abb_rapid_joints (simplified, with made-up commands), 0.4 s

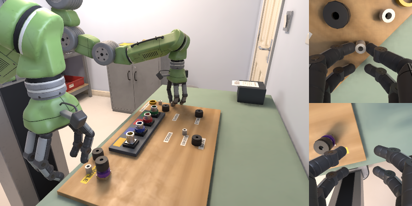R joints 12 -34 96 49 122 145 -146, 444 -272 108, 0 0 -100, -24 -97 0, 40, tips 18 -28 147, 18 28 147, -18 28 147, -18 -28 146. L joints 9 -3 61 47 49 -133 -11, 533 269 33, 0 0 -100, -63 78 0, 13, tips 18 14 147, 18 -15 147, -18 -16 146, -18 14 146. Torso joints 732. Base. Camera 729 -501 374, -33 85 -40, 94 35 -2
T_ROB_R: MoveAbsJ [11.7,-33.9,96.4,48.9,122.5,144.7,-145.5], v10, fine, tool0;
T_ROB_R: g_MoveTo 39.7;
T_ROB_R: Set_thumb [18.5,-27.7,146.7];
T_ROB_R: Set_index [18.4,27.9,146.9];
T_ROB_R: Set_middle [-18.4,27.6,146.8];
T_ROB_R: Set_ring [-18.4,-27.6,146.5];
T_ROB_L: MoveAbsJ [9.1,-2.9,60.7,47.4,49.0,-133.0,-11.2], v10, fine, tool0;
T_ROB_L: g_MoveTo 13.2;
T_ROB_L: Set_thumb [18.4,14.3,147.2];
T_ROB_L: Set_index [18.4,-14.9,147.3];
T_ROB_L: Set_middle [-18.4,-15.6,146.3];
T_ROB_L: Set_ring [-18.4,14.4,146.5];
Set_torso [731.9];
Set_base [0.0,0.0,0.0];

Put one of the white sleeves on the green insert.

T_ROB_R: g_MoveTo 39.6;
T_ROB_R: Set_thumb [18.5,-27.8,146.7];
T_ROB_R: Set_index [18.4,27.7,146.9];
T_ROB_R: Set_middle [-18.4,27.9,146.9];
T_ROB_R: Set_ring [-18.4,-28.0,146.5];
T_ROB_L: g_MoveTo 0.0;
T_ROB_L: Set_thumb [18.4,4.4,142.7];
T_ROB_L: Set_index [18.4,-0.2,140.8];
T_ROB_L: Set_middle [-18.4,-3.1,141.0];
T_ROB_L: Set_ring [-18.4,1.9,141.2];
Set_base [0.1,0.1,0.0];
